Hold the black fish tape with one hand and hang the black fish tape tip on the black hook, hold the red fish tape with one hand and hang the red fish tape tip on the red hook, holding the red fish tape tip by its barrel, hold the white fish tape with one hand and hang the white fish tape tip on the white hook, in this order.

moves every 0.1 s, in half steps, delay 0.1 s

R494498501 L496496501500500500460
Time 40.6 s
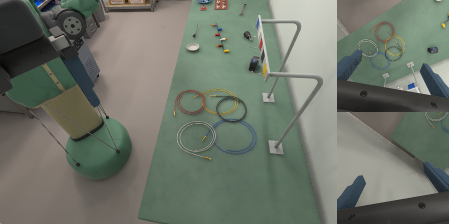C552 R460546280500600500580500560110e342517323 L514556427500600500580500560110e466533541

L494512501494494501460
L491538504482482504460
L490562509475474506460
R499496504 L490572511473472508460
L490574509473472508471
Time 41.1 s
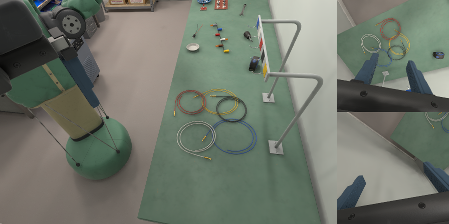C552 R460546280500600500580500560110e342517323 L513566428498599487571511570044e468544547

L491564504479478507500
L490556502485482508500
L492546502489484507500e508558517
R491498498 L492548502489486505500e487520524
L493564504487482507500e463480536
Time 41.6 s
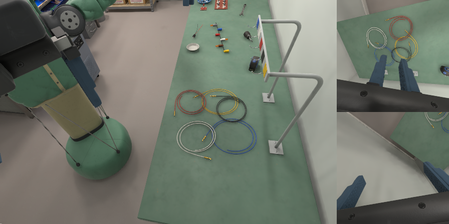C552 R461546280500600500580500560110e342517323 L512583429495595470555528579025e474572557

L493588506486478511500e456472539
L498600507486478511500e468490530
L502606501487478513500e484504518
L507612496491480514500e504526507
R498500499 L508610492495482514500e518534496
